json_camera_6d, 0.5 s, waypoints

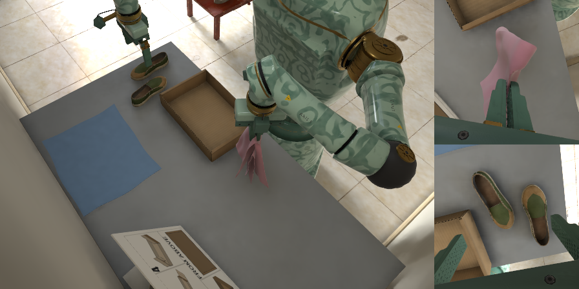R -242 -288 1063, -1 52 85, -59 -69 42, 110. L 94 -23 865, -2 53 85, 100 -3 4, 4. Base. Camera 926, 2 -52 -85
{"right": {"position": [-0.242, -0.288, 1.063], "rotation": [-0.805, 0.500, -0.318, -0.593, -0.689, 0.418], "gripper": 0.110}, "left": {"position": [0.094, -0.023, 0.865], "rotation": [-0.043, -0.850, 0.525, 0.999, -0.026, 0.041], "gripper": 0.004}, "base": [0.000, 0.000, 0.000]}

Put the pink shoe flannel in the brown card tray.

{"right": {"position": [-0.242, -0.288, 1.063], "rotation": [-0.805, 0.500, -0.318, -0.593, -0.689, 0.417], "gripper": 0.110}, "left": {"position": [0.104, -0.030, 0.880], "rotation": [0.280, -0.814, 0.509, 0.960, 0.246, -0.134], "gripper": 0.006}, "base": [0.000, 0.000, 0.000]}
